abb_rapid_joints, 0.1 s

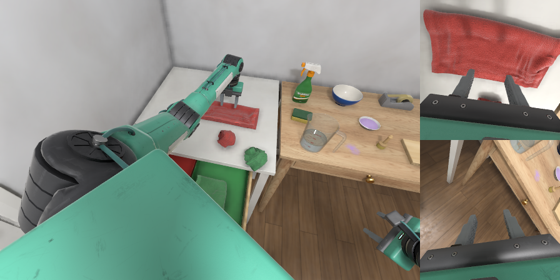R joints 93 45 -126 118 31 -36 11, 565 -143 908, 50 37 -78, 84 -1 54, 50. L joints 50 29 -9 44 25 -95 16, 708 544 849, -1 0 -100, 52 -86 0, 58. Torso joints 701. Base. Head 46 50. Camera 110 56 1488, 44 46 -77, 72 -69 0
T_ROB_R: MoveAbsJ [93.3,45.4,-126.3,118.2,31.1,-35.6,11.0], vmax, fine, tool0;
T_ROB_R: g_MoveTo 50.0;
T_ROB_L: MoveAbsJ [49.6,28.9,-8.8,43.9,25.5,-95.0,16.3], vmax, fine, tool0;
T_ROB_L: g_MoveTo 57.7;
Set_torso [701.5];
Set_base [0.0,0.0,0.0];
Set_head [46.0,50.0];

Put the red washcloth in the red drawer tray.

T_ROB_L: MoveAbsJ [51.7,28.5,-9.4,39.7,24.9,-92.8,15.1], vmax, fine, tool0;
Set_head [45.9,50.0];
